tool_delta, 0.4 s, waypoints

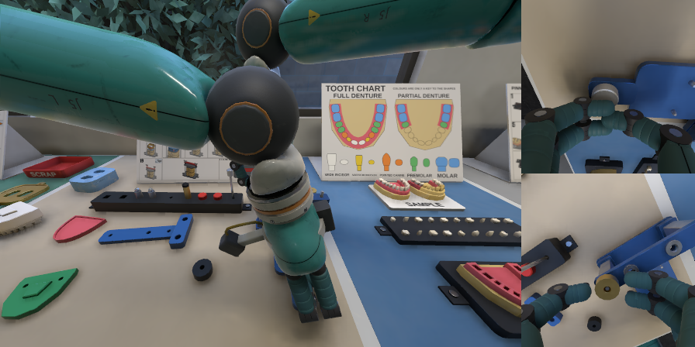R 7 184 269, 0 100 1, 87 0 -50, 33, tips 0 -26 130, 12 24 130, -12 25 131. L 74 246 138, 35 94 -1, 1 1 100, 0, tips 0 2 127, 12 -2 128, -12 -2 130. Base. Head 0 28. Camera 1070, 0 47 88, 100 0 0

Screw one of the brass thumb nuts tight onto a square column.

R500500501500500405489t500506500i500495500m500495500 L501501502500500500501t500495497i500504499m500505497
